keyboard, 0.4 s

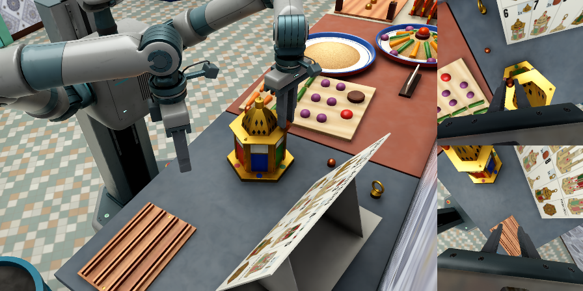R -122 553 577, 0 100 0, 23 0 -97, 42. L 133 641 796, 0 100 0, -74 0 -67, 22. Base. Camera 794, -5 67 74, 100 8 0

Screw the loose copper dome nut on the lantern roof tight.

L> q44 z15
